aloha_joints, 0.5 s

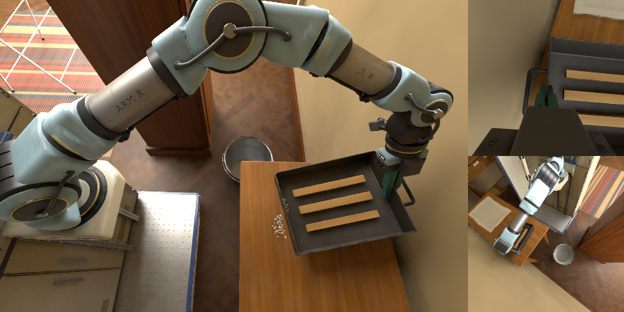R joints 59 61 -41 64 9 53 87, 196 -858 859, -42 -24 -88, -20 97 -16, 3. Torso joints 589. Camera 38 -471 1379, 43 -1 -90, 2 -100 2
[1.035, 1.062, -0.711, 1.110, 0.161, 0.923, 1.513, 0.04, 0.589]

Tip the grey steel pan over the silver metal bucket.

[0.848, 0.998, -0.684, 1.202, 0.123, 0.893, 1.484, 0.00, 0.589]
